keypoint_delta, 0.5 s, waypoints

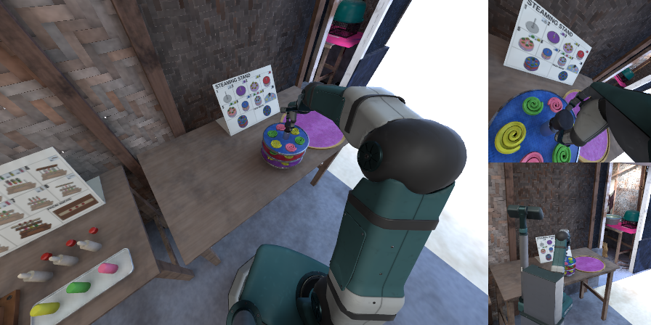R 207 483 589, 0 100 0, 2 0 100, 28, tips 12 16 125, 19 73 125, 6 45 70. Base. Head 24 53. Camera 709, 0 80 60, 100 0 0

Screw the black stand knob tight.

R501500500500500527499500472t490517499i511483498m500500499 B500500500
